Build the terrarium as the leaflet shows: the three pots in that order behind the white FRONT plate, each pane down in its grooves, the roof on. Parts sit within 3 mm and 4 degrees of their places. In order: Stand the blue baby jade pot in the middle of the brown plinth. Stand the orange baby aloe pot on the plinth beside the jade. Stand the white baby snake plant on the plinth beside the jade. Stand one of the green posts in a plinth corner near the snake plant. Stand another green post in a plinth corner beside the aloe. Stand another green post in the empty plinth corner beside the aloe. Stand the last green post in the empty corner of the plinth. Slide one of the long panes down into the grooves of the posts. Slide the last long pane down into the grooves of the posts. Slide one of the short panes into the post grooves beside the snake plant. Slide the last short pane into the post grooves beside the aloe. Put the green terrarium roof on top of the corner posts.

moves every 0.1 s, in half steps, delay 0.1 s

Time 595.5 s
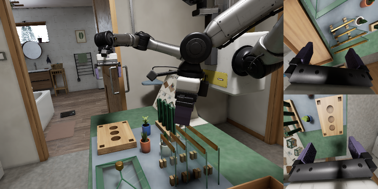C515 R456535461501598483404496471094e499493538 L525550362485599504535502594094e603465351

hold
R500496500 L500496500
R500484500e500484500 L500484500e500484500
R500468500e500468500 L500468500e500468500
R500454500e500454500 L499454499e500456500
R500446500e501452499 L499446499e504454501
R500448500e501454499 L500448500e504454501
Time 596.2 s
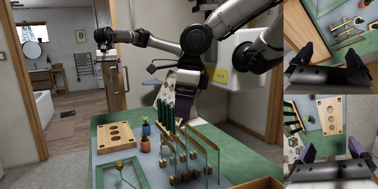C515 R456529461501598483404496471094e499488538 L525544362485599504535502594094e603460351

R500454500e500456500 L501454501e500456500
R500458500e500456500 L501458501e499456499
R500456500e500454500 L500456500e500456500
R500456500e500456500 L500456500e500456500
R500454500e500456500 L500454500e500456500
